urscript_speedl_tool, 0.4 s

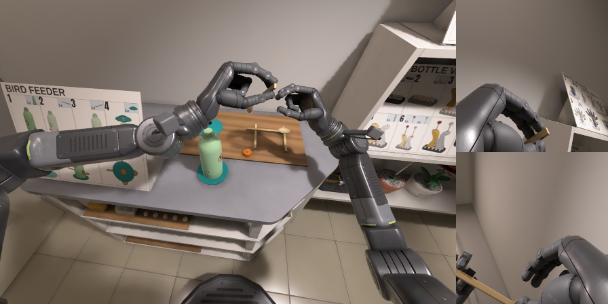R 136 251 384, -99 -11 -9, 0 -63 77, 17, tips 14 31 124, 23 63 125, 6 64 125, -10 40 66, -22 39 60. L 76 173 311, 99 14 8, -4 69 -72, 6, tips 16 -36 124, 24 -57 126, 6 -57 125, -10 -42 58, -22 -41 53. Base. Camera 507, 0 75 66, 100 0 0

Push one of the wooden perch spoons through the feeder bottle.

speedl(in_tool([0.000, 0.000, -0.002, 0.00, -0.01, 0.01]), a=5) # right
rq_move(208) # right
set_thumb([0.000, 0.000, 0.000]) # right
set_index([0.000, 0.000, 0.000]) # right
set_middle([0.000, 0.000, 0.000]) # right
set_ring([0.000, 0.000, 0.000]) # right
set_little([0.000, 0.000, 0.000]) # right
speedl(in_tool([-0.002, -0.015, 0.043, 0.14, 0.06, -0.10]), a=5) # left
rq_move(255) # left
set_thumb([0.000, 0.000, 0.000]) # left
set_index([0.000, 0.000, 0.000]) # left
set_middle([0.000, 0.000, 0.000]) # left
set_ring([0.000, 0.000, 0.000]) # left
set_little([0.000, 0.000, 0.000]) # left
set_base([0.000, 0.000, 0.000])
